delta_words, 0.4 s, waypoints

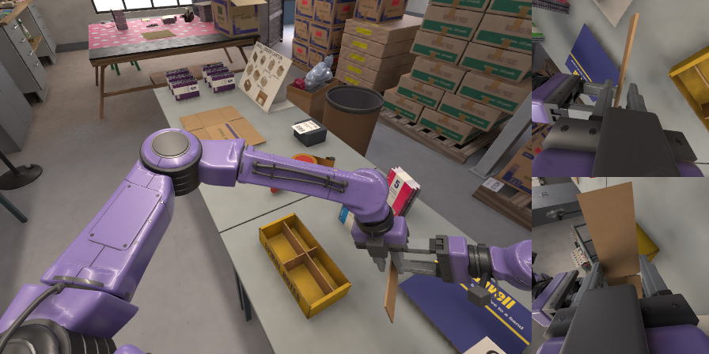R 311 523 301, -78 50 38, 45 87 -22, 59. L 270 504 270, 44 87 -22, -78 50 39, 26. Base. Head 26 43. Camera 698, 0 68 74, 100 0 0

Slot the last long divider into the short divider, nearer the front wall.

R right 0 tipaway 0 close 4 L right 2 down 6 near 2 ccw 1 B500500500
